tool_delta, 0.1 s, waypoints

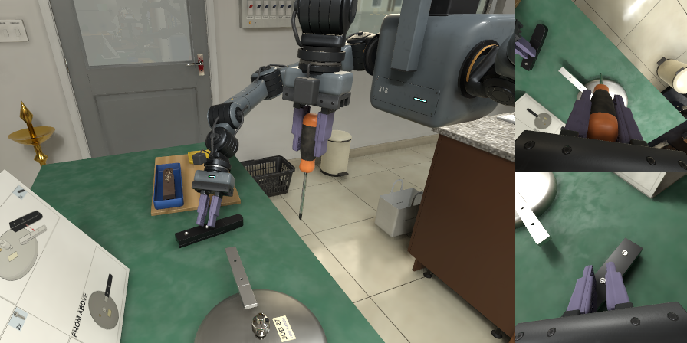R -127 458 630, -16 71 -69, -97 1 23, 19. L 88 202 495, -5 100 -2, 81 3 -59, 30. Base. Camera 499, 0 45 89, 100 0 0

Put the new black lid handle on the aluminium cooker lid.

R506499492499501499539 L500500499500500500471 B500500500
